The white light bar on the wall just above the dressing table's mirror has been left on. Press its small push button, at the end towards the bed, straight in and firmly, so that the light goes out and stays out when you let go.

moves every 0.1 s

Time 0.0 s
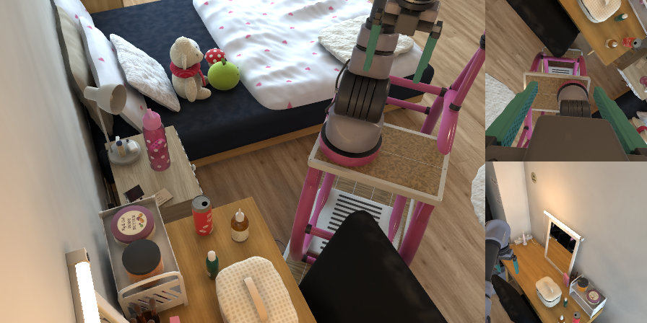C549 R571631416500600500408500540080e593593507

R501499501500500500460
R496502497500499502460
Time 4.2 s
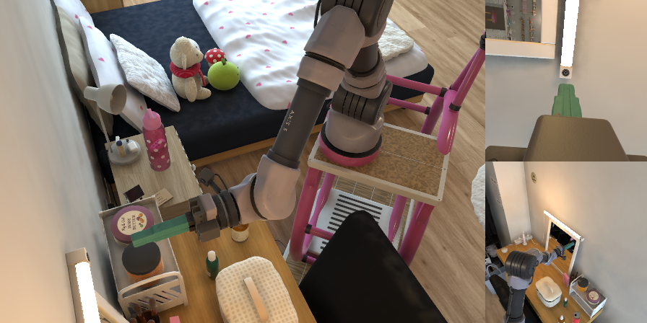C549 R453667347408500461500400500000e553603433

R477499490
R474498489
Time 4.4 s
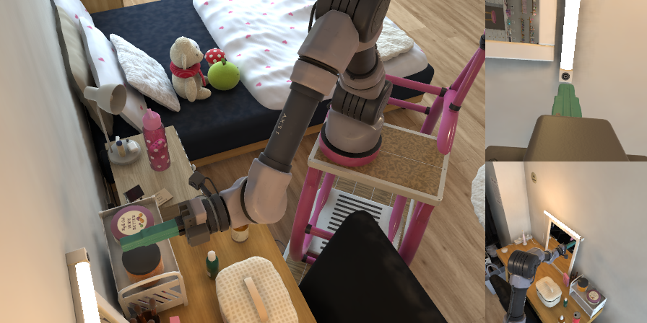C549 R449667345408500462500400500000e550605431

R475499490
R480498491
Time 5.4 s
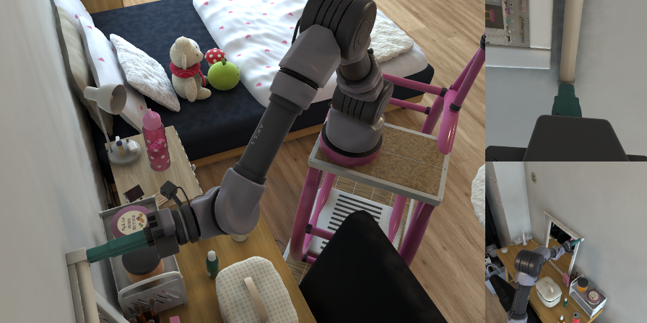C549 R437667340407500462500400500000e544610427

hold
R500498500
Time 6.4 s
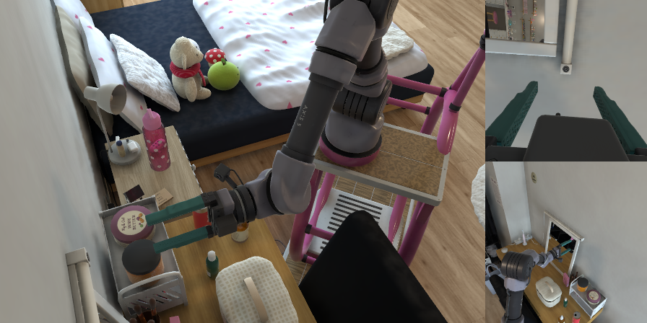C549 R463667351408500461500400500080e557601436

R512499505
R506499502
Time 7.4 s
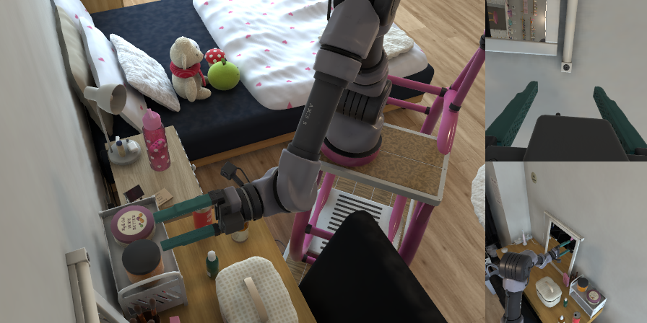C549 R465667352408500462500400500080e559600437

done
